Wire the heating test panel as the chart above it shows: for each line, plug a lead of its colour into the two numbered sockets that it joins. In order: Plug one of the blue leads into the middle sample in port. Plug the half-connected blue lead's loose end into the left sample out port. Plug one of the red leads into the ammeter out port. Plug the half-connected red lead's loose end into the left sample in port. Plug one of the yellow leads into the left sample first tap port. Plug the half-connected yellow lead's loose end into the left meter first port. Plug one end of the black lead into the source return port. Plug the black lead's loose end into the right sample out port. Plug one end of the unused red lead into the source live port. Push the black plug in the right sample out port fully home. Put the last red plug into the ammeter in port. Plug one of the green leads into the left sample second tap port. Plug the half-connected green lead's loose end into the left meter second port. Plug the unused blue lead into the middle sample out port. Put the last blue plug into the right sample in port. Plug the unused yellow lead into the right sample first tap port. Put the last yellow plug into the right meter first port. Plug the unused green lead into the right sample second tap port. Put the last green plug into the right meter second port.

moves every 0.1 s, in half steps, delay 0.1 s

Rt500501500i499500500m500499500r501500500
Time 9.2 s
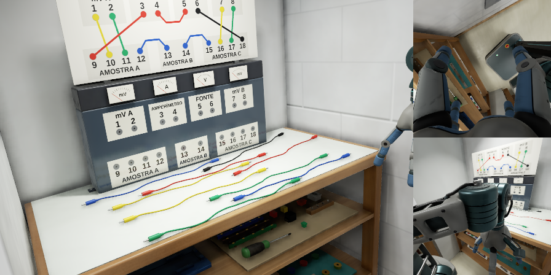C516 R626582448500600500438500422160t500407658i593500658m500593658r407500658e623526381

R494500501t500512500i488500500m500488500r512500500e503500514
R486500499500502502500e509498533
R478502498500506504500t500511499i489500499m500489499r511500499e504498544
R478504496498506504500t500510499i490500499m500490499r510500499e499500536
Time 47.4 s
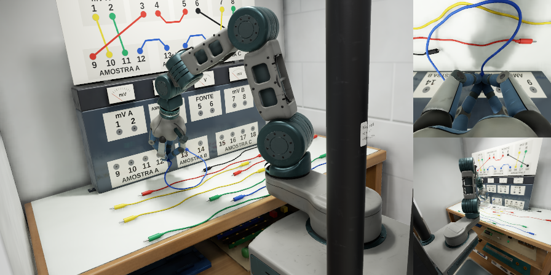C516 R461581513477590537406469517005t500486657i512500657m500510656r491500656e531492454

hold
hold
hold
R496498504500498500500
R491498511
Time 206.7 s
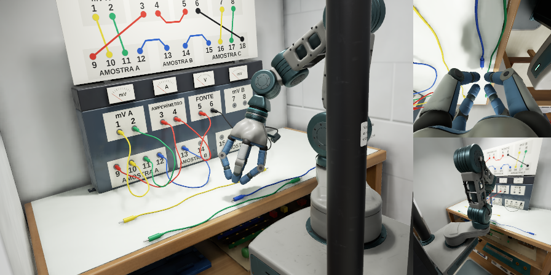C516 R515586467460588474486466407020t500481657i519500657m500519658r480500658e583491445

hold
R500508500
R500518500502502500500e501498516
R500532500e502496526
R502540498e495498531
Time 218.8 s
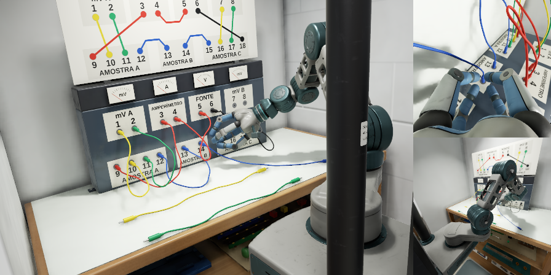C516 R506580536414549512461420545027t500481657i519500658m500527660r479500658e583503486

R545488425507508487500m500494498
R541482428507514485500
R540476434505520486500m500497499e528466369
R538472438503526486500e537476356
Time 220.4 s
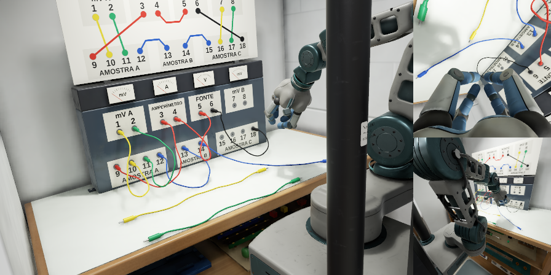C516 R555560512474575561475434571020t500481657i519500658m500519658r481500657e615492418

R568476518491534485500
R568476518491536485500
R568478518491536485500
R568478518489536485500
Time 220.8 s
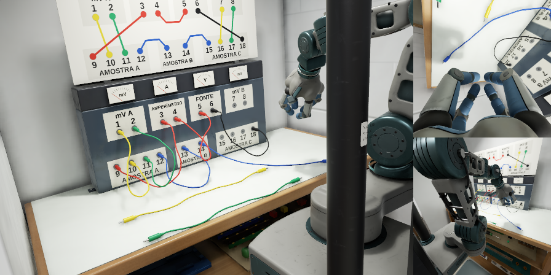C516 R571555516497580560489440579020t500481657i519500658m500519658r481500657e614492421

R566480518489536487500
R560488516489534489500
R552502515487534489500
R539520512487536489500
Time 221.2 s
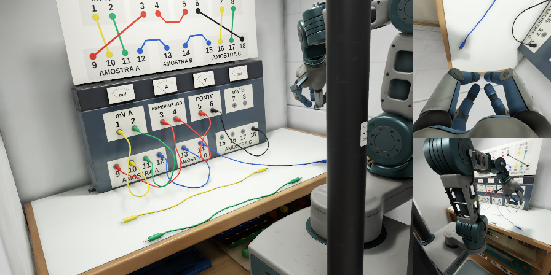C516 R585551519519584552506447584020t500481657i519500658m500519658r481500657e608491427

R525538512487536489500
R513556509485536491500
R503570506485534491500
R498576504485534493500
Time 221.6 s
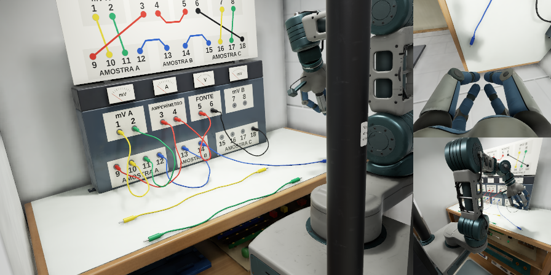C516 R592558520535586535525455585020t500481657i519500658m500519658r481500657e597490439

R498576504486534495500
R502574502486532497500
R506570499488528499500
R508558499492522501500
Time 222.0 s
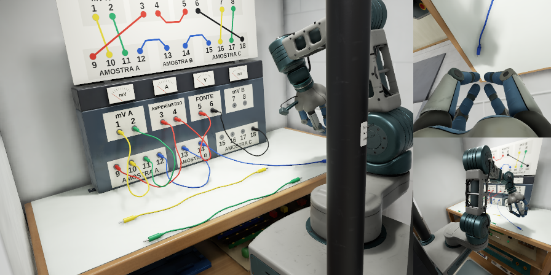C516 R593575520546588515545463581020t500481657i519500658m500519658r481500657e587493454

R508546499494514501500
R508530499496508500500
R506518497
R504508498
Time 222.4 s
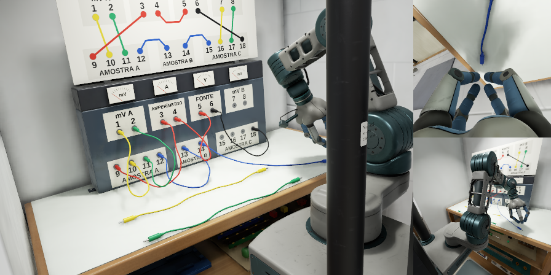C516 R594585520547588505554466577020t500481657i519500658m500519658r481500657e583496461

hold
hold
hold
R500500500
hold
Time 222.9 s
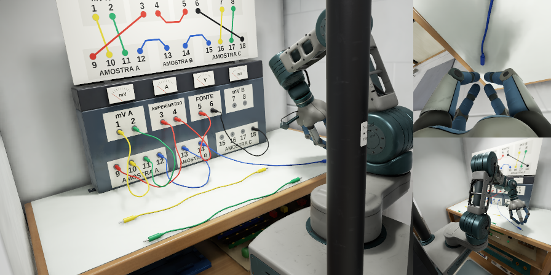C516 R595586520547588505555466577020t500481657i519500658m500519658r481500657e584496461

hold
R498508500
R494520501500502502500
R492534501
R492542501498502502500
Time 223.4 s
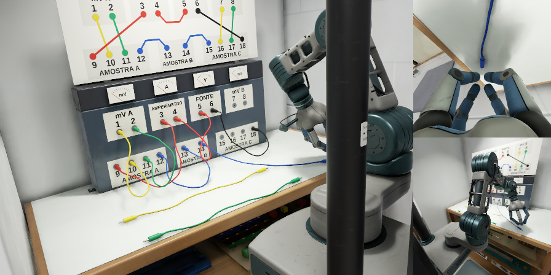C516 R594589520546588505556467576020t500481657i519500658m500519658r481500657e583497461

R494540501e495520514
R496532502500502502500
R498520500
R498512500t500505500i495500500m500495500r505500500
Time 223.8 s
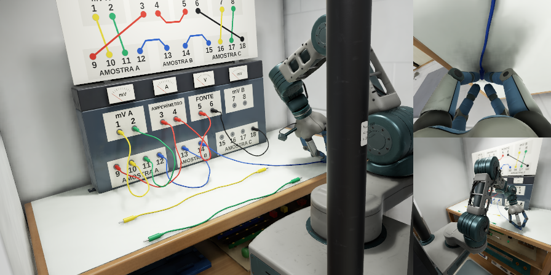C516 R593597520546589503557468576020t500481657i519500658m500519658r481500657e582500464

R500506500
R502504500t500505500i494500500m500495500r505500500
R500504500t500505500i495500500m500495500r505500500
R500506500t500510495i485500492m500486493r513500493
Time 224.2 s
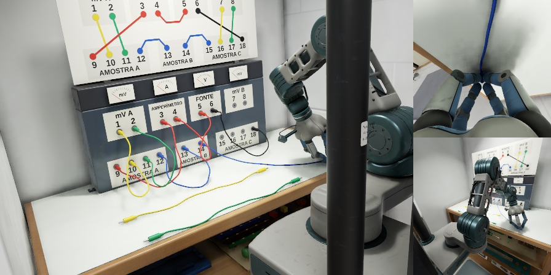C516 R593598520546589504557468576011t500485658i515500658m500515658r486500657e582500465

R502508500t500519489i472500482m500474483r526500484
Rt500522486i467500477m500470479r529500479
R502508500t500519489i471500481m500475483r525500484
Rr524500484
Rm500476484
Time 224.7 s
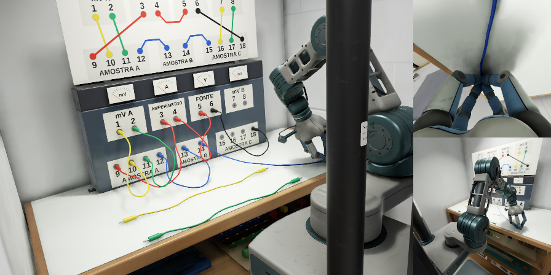C516 R593598520545589504557468576003t500487657i512500657m500509655r491500655e582500465

Ri472500482r523500484
R502508500500500498500
Rt500518490m500477485r523500485
hold
Ri473500483m500478485r522500485
R504504500
R504498500t500517490r521500486
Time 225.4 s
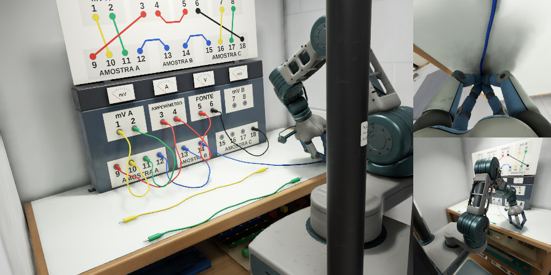C516 R593598520546589504557467576003t500487657i513500657m500509656r491500655e582500465

R502486500i474500484m500478486
R498472500500498500500t500520488i470500480m500475482r525500483
R494464501502494500500t500523485i465500475m500470477r530500478
R492462501502490500500t500524485i465500474m500469477r530500477
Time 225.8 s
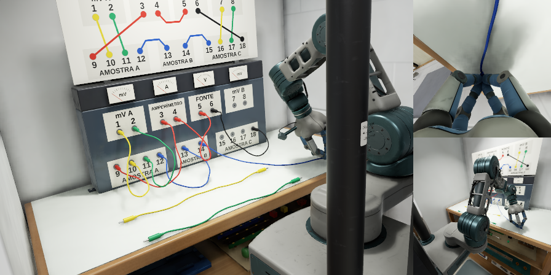C516 R592594520546589505556467576003t500487657i512500657m500509656r491500655e582499464

R486466501504484500500r530500477
R480472502506478501500
R476480502508472501500
R472486503508466503500
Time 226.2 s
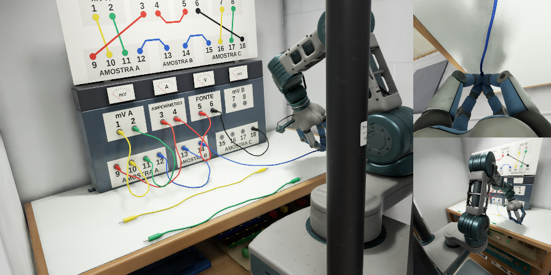C516 R589588521544589514545465582002t500487657i512500657m500508656r491500655e584496458

R470490503508464503500
R472492503509464505500
R472494503509464505500
R472492503509464505500
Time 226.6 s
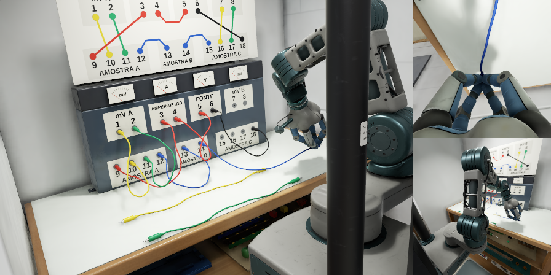C516 R583586522535588530523460589002t500487657i512500657m500508656r491500655e588493451

R470492503507464507500
R470492505507462507500
R472492505507462507500
R472492505507464509500
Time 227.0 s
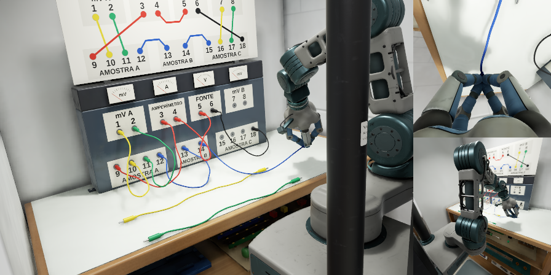C516 R576584523521588543500456590002t500487657i512500657m500508656r491500655e593491444

R472492503507464509500
R474492504505464510500
R474492504505464510500
R472492505503462510500
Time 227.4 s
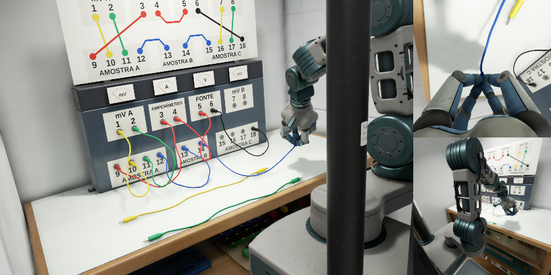C516 R570582524503586550480451585002t500487657i512500657m500508656r491500655e598491438

R472492505503462510500
R472492507503462512500
R471492507501464512500
R472492507501464512500
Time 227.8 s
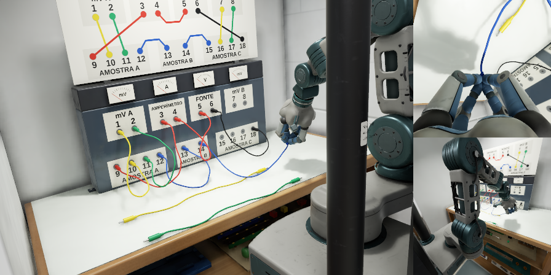C516 R563581525482585550461447575002t500487657i512500657m500508656r491500655e601490435

R471494509501462510500
R467496513501462510500
R462498520499464512500
R460500526499464512500
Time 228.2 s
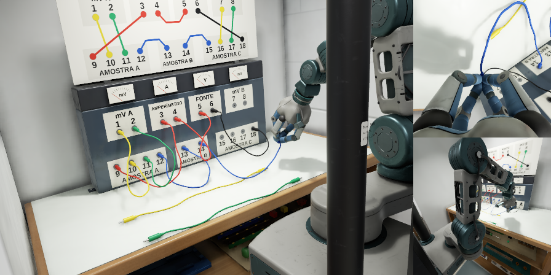C516 R554579527461582542445443561002t500487657i512500657m500508656r491500655e601491441

R457502530497464512500
R451504535497464514500e497530579
R449504537497464512500
R451504537497464512500
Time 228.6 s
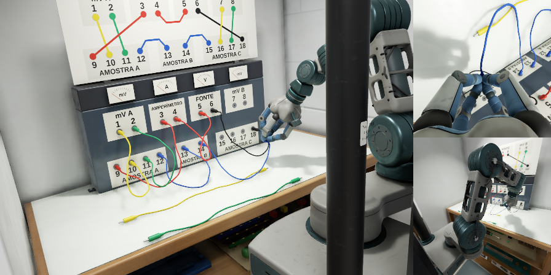C516 R545580533446579529437439548002t500487657i512500657m500508656r491500655e600495453

R447504537497468510500
R447506535497474508500
R449504533497482506500
R449504533499488506500
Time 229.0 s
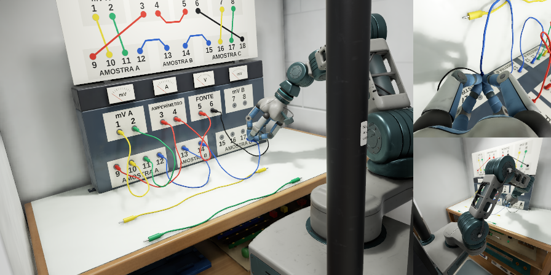C516 R533580540436576514431436535002t500487657i512500657m500508656r491500655e597502471

R449506531
R452506527500498502500
R458504522
R466502519
